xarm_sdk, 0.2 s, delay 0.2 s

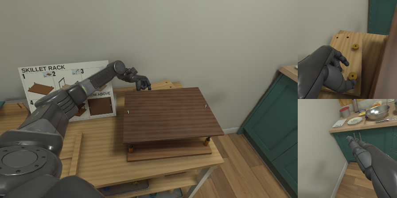R 506 -233 782, 58 58 -57, 70 -71 0, 30, tips 56 104 74, 26 144 97, 5 153 102, -18 145 97, -40 122 85. L 576 385 600, -5 -42 -91, -99 13 0, 23, tips 15 -20 125, 15 -73 125, 6 -43 74, -10 -40 66, -21 -39 60. Base. Head 32 43. Camera 64 45 1129, 62 39 -68, 53 -85 0
right.set_servo_cartesian([506.5, -233.2, 782.1, -179.7, -55.0, 44.5])
right.set_gripper_position(264)
right.move_thumb(55.9, 103.7, 74.3)
right.move_index(26.3, 143.8, 97.0)
right.move_middle(4.5, 153.4, 101.9)
right.move_ring(-17.6, 145.1, 97.1)
right.move_little(-39.9, 122.5, 85.3)
left.set_servo_cartesian([576.2, 385.3, 600.3, -179.8, -25.1, -97.3])
left.set_gripper_position(208)
left.move_thumb(15.1, -19.8, 124.6)
left.move_index(15.4, -73.1, 125.3)
left.move_middle(6.3, -43.4, 74.4)
left.move_ring(-9.9, -40.2, 66.1)
left.move_little(-20.9, -38.9, 59.6)
base.move(0.0, 0.0, 0.0)
head.move(32.1, 42.8)

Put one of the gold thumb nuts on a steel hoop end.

right.set_servo_cartesian([506.4, -233.2, 782.0, -179.6, -55.0, 44.4])
right.move_index(25.9, 144.0, 96.5)
right.move_middle(4.5, 153.0, 102.2)
right.move_ring(-17.6, 145.3, 96.6)
right.move_little(-39.9, 122.0, 85.7)
left.set_servo_cartesian([572.9, 383.2, 590.8, -179.8, -25.1, -97.3])
left.set_gripper_position(144)
left.move_thumb(15.0, -26.2, 124.7)
left.move_index(15.1, -69.8, 125.4)
left.move_middle(6.3, -43.4, 74.1)
left.move_ring(-9.8, -40.3, 66.6)
left.move_little(-21.4, -39.4, 59.6)
base.move(0.1, -0.1, 0.0)
